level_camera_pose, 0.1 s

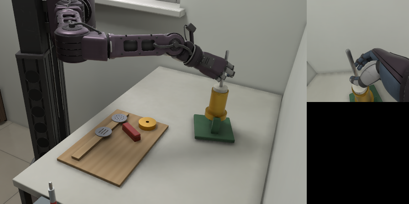R 238 343 823, 54 59 60, 76 -5 -65, 24, tips 12 21 104, 20 58 105, 5 58 105, -8 34 55, -18 33 49. Base. Camera 569, 3 49 87, 100 -6 0
R559586456554559560576495435024t500500500i500500500m500500500r500500500l500500500 B500500500

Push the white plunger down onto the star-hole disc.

R559575456554559560576495435024
